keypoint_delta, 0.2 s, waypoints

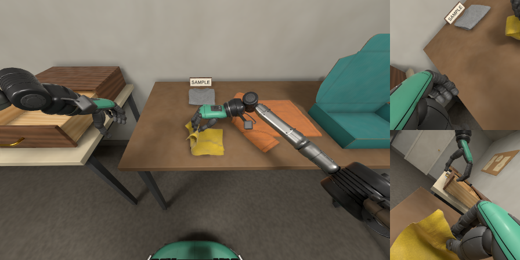R 8 378 373, -48 88 0, -88 -48 1, 0, tips 15 38 125, 19 52 126, 4 50 126, -13 47 122, -28 49 109. L -274 314 320, -1 100 1, -26 1 -97, 52, tips 15 -14 124, 21 -81 125, 3 -81 125, -12 -81 121, -27 -83 109. Base. Head 0 36. Camera 452, 0 71 70, 100 0 0

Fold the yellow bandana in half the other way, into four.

R515507500488495500489493500t504530486i500482492m500492496r500500500l500500500 L500500500499500496502500505t500500500i500500500r500500500l500500500 B500500500
